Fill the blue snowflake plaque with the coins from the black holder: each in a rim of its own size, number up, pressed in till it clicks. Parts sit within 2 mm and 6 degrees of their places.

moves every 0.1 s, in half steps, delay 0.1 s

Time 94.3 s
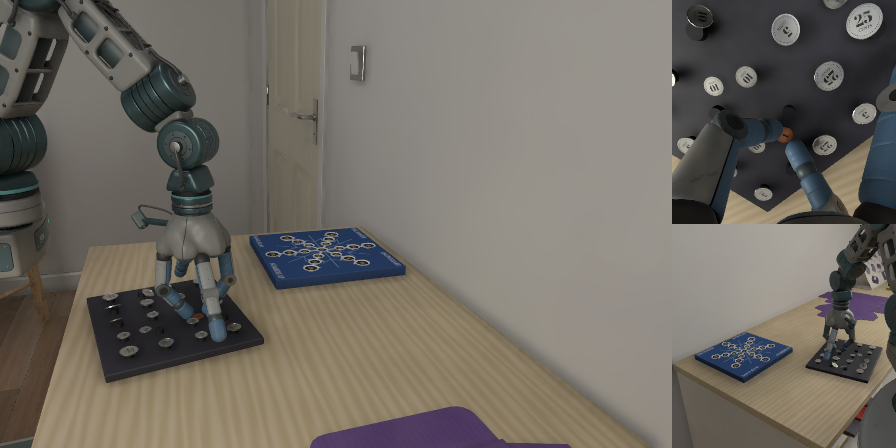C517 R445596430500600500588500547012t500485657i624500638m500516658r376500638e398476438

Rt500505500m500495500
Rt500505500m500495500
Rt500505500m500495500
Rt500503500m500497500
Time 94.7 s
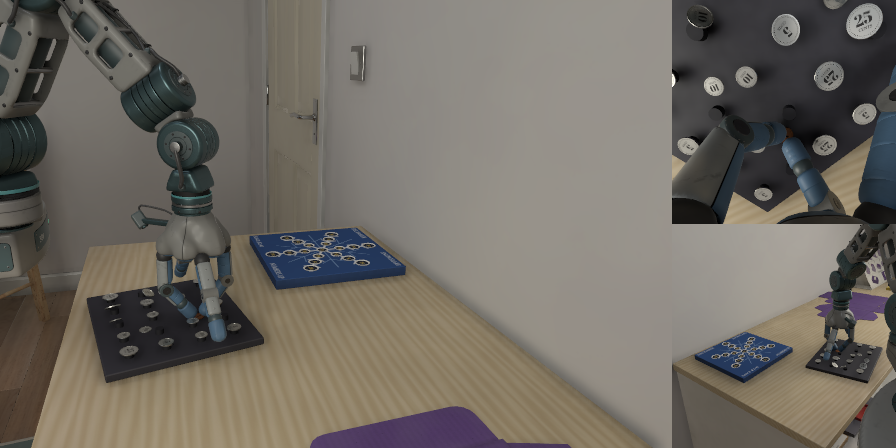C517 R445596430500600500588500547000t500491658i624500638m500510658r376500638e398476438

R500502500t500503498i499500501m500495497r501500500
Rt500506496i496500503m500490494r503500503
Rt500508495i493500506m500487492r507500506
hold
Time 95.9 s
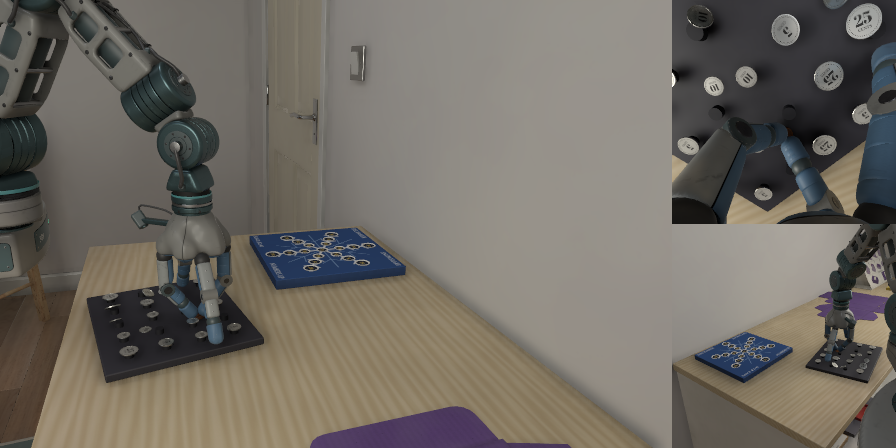C517 R445595430500600500588500547000t500491658i607500651m500510658r393500651e398476438

R512456519i493500503r506500503
R523462540
R540478565i499500500r504500502
R552492582i498500501r503500501
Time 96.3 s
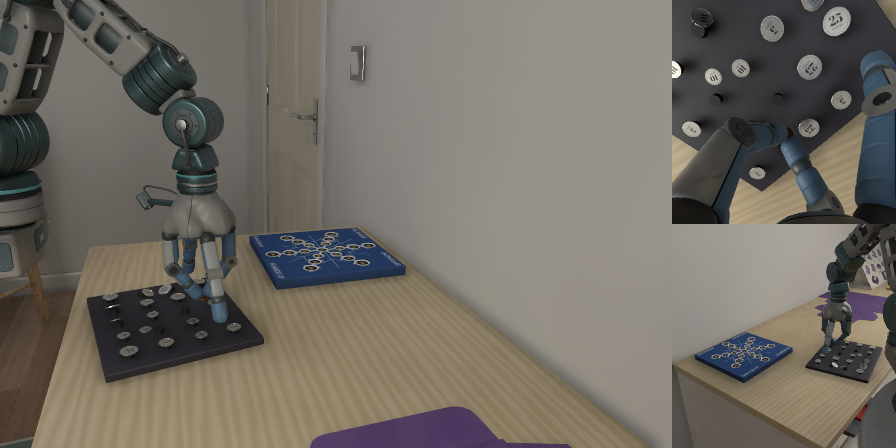C517 R449587436500600500588500547000t500491658i598500655m500510658r400500655e396474443

R555498589
R553500589
R553500589
R555500589
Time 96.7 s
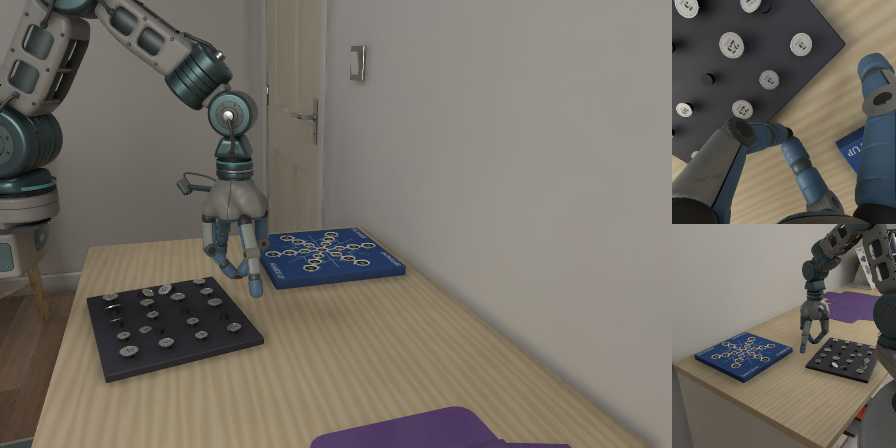C517 R459586452500600499588501547000t500491658i597500656m500510658r403500656e403476451

R555500587
R554500587
R554500587
R555500589
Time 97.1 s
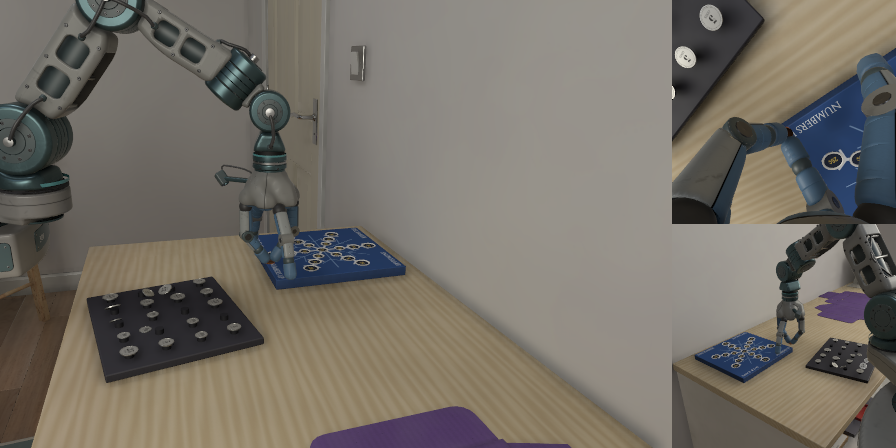C517 R472586473499600500588501547000t500491658i597500656m500510658r403500656e414482465

R555500589
R553502589
R554502587
R551504582
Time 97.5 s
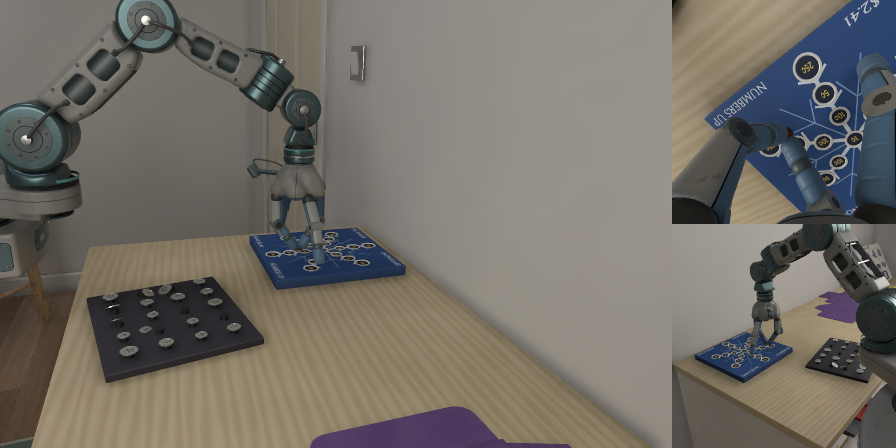C517 R482586490499600500588501547000t500491658i597500656m500510658r403500656e420488474

R543508570
R533510553
R523510534
R512506519
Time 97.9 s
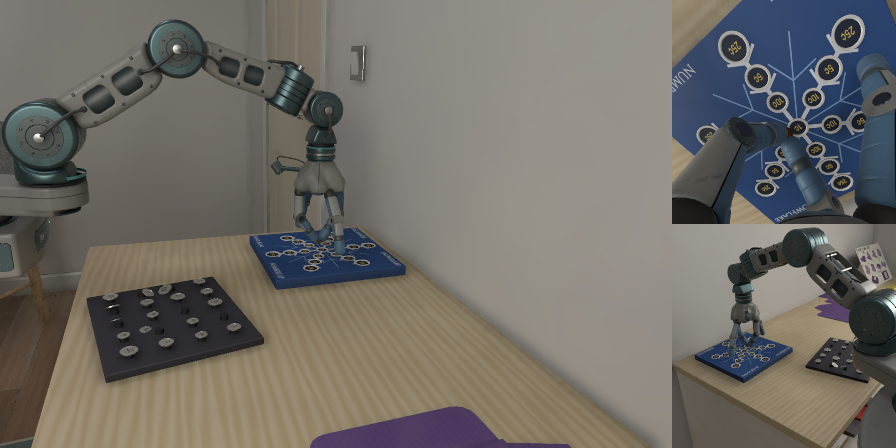C517 R492588506499600499588501547000t500491658i597500656m500510658r403500656e428500486

R504502507
hold
hold
hold
R500512500
